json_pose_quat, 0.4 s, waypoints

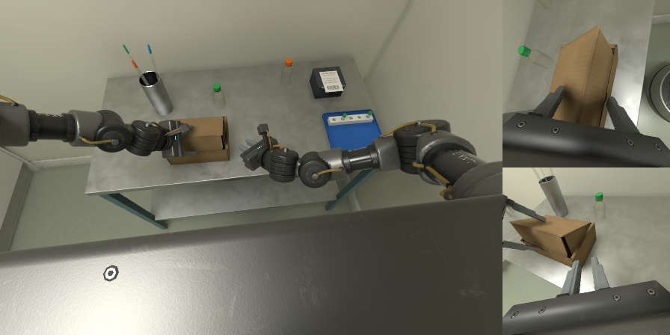R 505 -33 148, 69 42 -59, 52 -85 0, 20. L 556 152 130, 42 -43 -80, -88 1 -47, 78. Base. Camera 110 -6 818, 42 -5 -91, -11 -99 0
{"right": {"position": [0.505, -0.033, 0.148], "rotation": [0.122, -0.857, -0.242, -0.439], "gripper": 0.020}, "left": {"position": [0.556, 0.152, 0.130], "rotation": [0.017, -0.629, 0.710, -0.316], "gripper": 0.078}, "base": [0.000, 0.000, 0.000]}

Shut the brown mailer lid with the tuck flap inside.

{"right": {"position": [0.506, -0.033, 0.148]}, "left": {"position": [0.548, 0.151, 0.126], "rotation": [-0.065, -0.659, 0.710, -0.241], "gripper": 0.084}}
